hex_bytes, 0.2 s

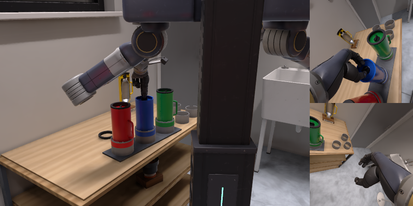R 399 254 1282, 0 100 0, -22 0 98, 43, tips 15 17 124, 24 76 125, 6 76 125, -10 40 66, -22 39 59. L -53 364 1248, 1 100 1, 7 1 -100, 20, tips 15 -29 124, 23 -64 125, 6 -64 125, -10 -40 66, -21 -39 59. Base. Camera 615, 0 31 95, 100 1 0

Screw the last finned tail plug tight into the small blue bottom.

7F98038038008008008BD8008008008008008008008008008008008008008008008077FC85D8038087FBC92800800800800800800800800800800800800800800800800800800
